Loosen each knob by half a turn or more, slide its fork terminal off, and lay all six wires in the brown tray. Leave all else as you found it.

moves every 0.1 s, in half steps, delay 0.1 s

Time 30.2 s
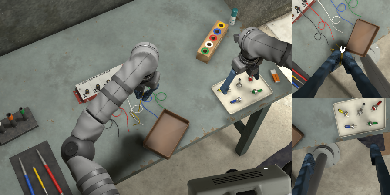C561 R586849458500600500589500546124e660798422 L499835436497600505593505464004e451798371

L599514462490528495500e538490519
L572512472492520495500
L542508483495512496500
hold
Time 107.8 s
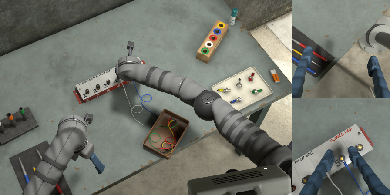C561 R481892500494585552599500511033e551818419 L446860387501600503587500450124e412822313

hold
R500500500500498500467
hold
hold
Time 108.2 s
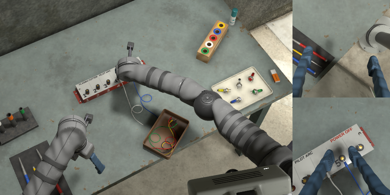C561 R481892500494585553599500511033e551818419 L446860387502600503587500450124e412822313

hold
hold
hold
R498500501500490500500
R497500499500470500500
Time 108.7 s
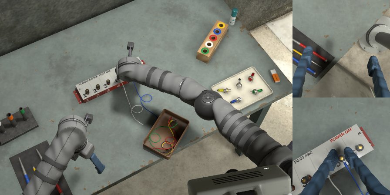C561 R481892500494585553599500512015e552818419 L447860387502600503587500450124e412822313

R494500499500446500500e581488553
R494500499500428500500
R493500497498416501500
R492500495498412501500
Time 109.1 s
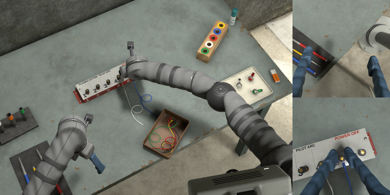C561 R480892500479585548591500541015e562817426 L447860387502600503587500450124e412822313

R492500495500410500500
R494500494501410502500
R494500494501414502500
R495500496501422502500
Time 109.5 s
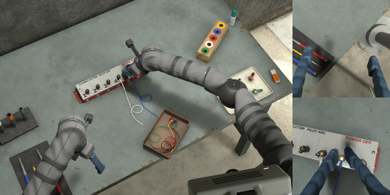C561 R479892499457585530558500581015e573820431 L447860387502600503587500450124e412822313

R497500495503442501500
R498500497503466501500
hold
hold
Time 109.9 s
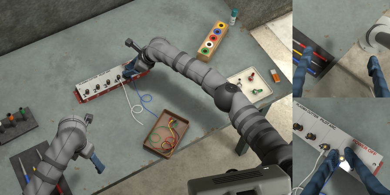C561 R479892498449585516530501595015e569823429 L447860387502600503587500450124e412822313

hold
hold
R500500500502500499512
hold
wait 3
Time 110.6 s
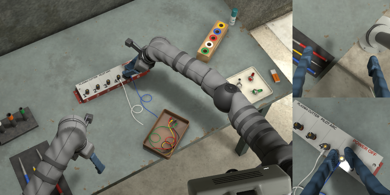C561 R479892498449585515529501596015e568823428 L446860387502600503587500450124e412822313

R501500502
R501500502500504500500
R500498504500526500500
R500496504500552500500e536484520
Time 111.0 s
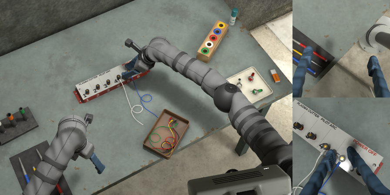C561 R479892498449585516530500595027e569823428 L446860387502600503587500450124e412822313

R503496505500574500500
R505500504500586500500
R507502503500596500500
R505502504500606500500
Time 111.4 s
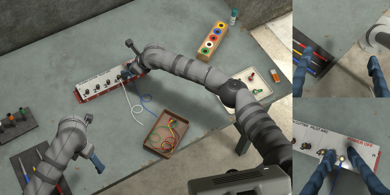C561 R479891499458585533561500579027e573819431 L447860387502600503587500450124e412822313

R506498506501608502500
R506500506501600502500
R507498503501578502500
R504500500500548500500
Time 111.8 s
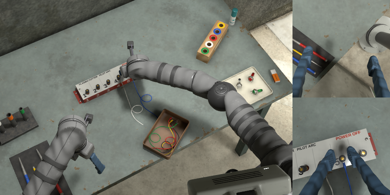C561 R480892500483585550595500532027e561817426 L447860387501600503587500450124e412822313

hold
hold
hold
hold
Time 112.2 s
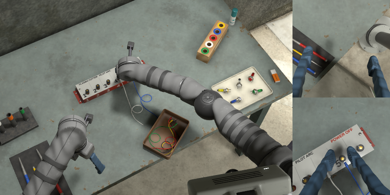C561 R480892500494585553599501511027e552818419 L447860387501600503587500450124e412822313

R501500497500500500473
hold
R500500500
hold
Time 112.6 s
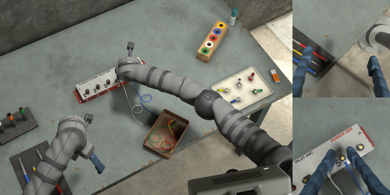C561 R480892500494585553599501511018e552818419 L446860387502600503587500450124e412822313

R498500501500496500500
R497500502500478500500
R496500500500458500500e563488543
R493500500500436500500e585488553
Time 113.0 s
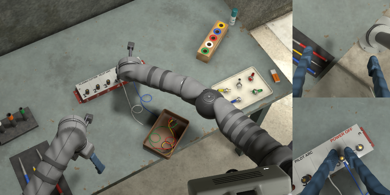C561 R481892500492585552599500514015e554818421 L447860387502600503587500450124e412822313

R492500498500422500500e590494550
R492500498500412500500e584506540
R491500496500410500500e566516527
R492500495500408500500e543524513
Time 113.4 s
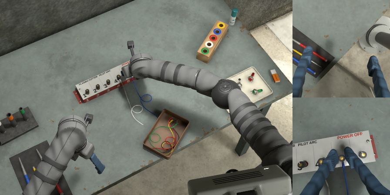C561 R480892499472585545585500552015e568817429 L447860387502600503587500450124e412822313

R492500495501410502500e517528501
R492500495501418502500
R495500496501430502500
R496500498501454502500
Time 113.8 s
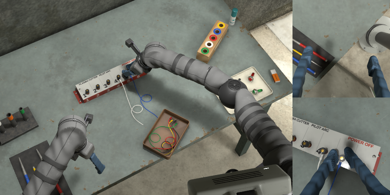C561 R479892499454585525548500588015e573821430 L447860387502600503587500450124e412822313

hold
R497500499
hold
hold
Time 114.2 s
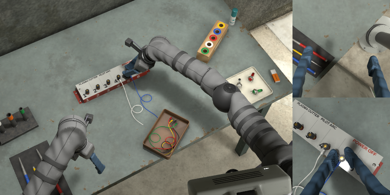C561 R479892498449585515529501596015e568822428 L447860387502600503587500450124e412822313

R497500499502500499512
hold
hold
hold
hold
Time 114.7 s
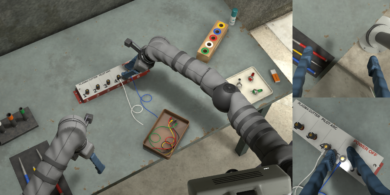C561 R478892498449585515529500596027e567822428 L446860387502600503587500450124e412822313

hold
R502500503500504500500
R500498504500528500500
R503498505500554500500
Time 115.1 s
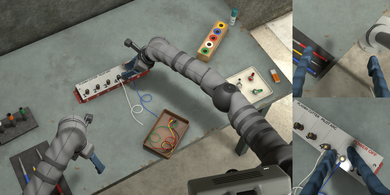C561 R478892498450585516530500595027e568822428 L446860387502600503587500450124e412822313

R502498503501576502500
R505500504501586502500
R505500504501596502500e472466496
R505500504498604501500e433470476
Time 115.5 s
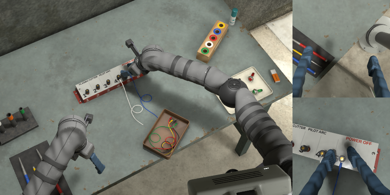C561 R479892499461585535567500574027e573819431 L447860387502600503587500450124e412822313

R506498506500606500500
R505498504500600500500
R507500503502578499500
R505502497500548500500
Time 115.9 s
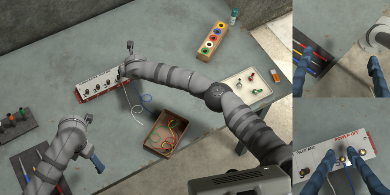C561 R480892500486585551597500526027e560816425 L447860387501600503587500450124e412822313

R505502497
hold
R500500500
hold
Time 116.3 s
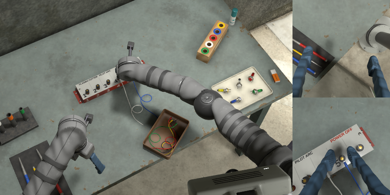C561 R481892500494585552599500511027e551817419 L447860387501600503587500450124e412822313

hold
R500500500500500500473
hold
hold
R500500500
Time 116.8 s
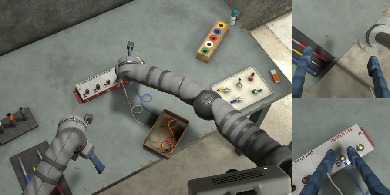C561 R480892500494585552599500511027e551817419 L446860387502600503587500450124e412822313

hold
hold
R497500499500496500500
R496500500500480500500
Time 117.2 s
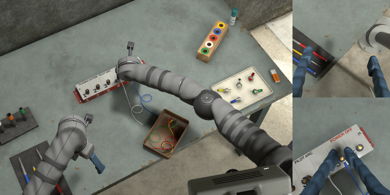C561 R481892500494585552599500511015e551817419 L447860387502600503587500450124e412822313

R494500499500458500500
R493500497500436500500
R492500498500420500500e596494556
R492500495500412500500e586502543
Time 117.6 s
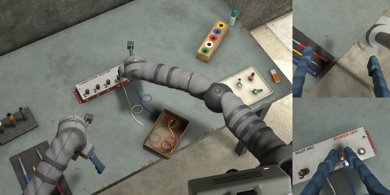C561 R480892500482585550594500535015e560817425 L447860387502600503587500450124e412822313

R492500495500410500500e567512529
R491500494500410500500e547524515
R493500493501412502500e520530502
R494500494501418502500e489526490
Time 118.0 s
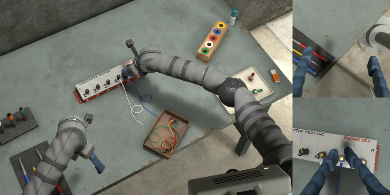C561 R479892499460585533563500577015e572818431 L447860387502600503587500450124e412822313

R495500496501430502500
R497500495501454502500
hold
R497500499502492499500
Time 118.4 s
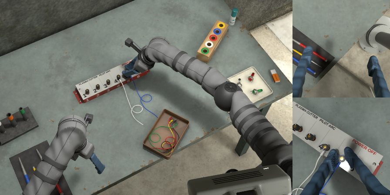C561 R479892498449585516531501595015e569822429 L446860387502600503587500450124e412822313

hold
hold
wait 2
R497500499502500499510
hold
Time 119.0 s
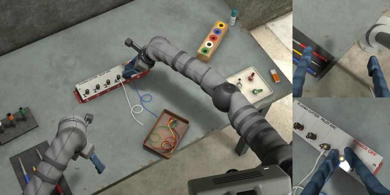C561 R479892498449585515529501596015e567822428 L447860387502600503587500450124e412822313

hold
hold
hold
hold
R508500502499514498500
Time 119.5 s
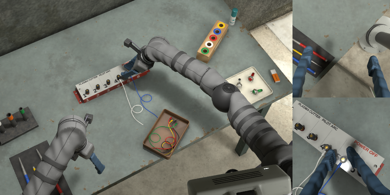C561 R478892498449585515529500596025e567821428 L446860387502600503587500450124e412822313

R513500499496538493500
R520500494494564490500
R520500487492578486500
R519502481489586486500
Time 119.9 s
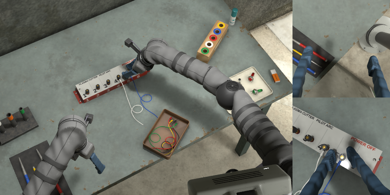C561 R480892498455587522545501589025e571820430 L447860387502600503587500450124e412822313

R515510479487588487500
R511516479487580487500
R506520482486552490500
R506520487487526491500
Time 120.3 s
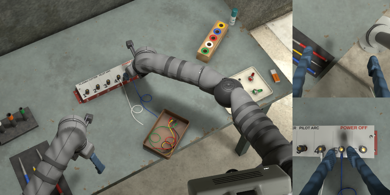C561 R482893495476591533582501558025e567816429 L447860387502600503587500450124e412822313

hold
R501508494495502496500
hold
hold
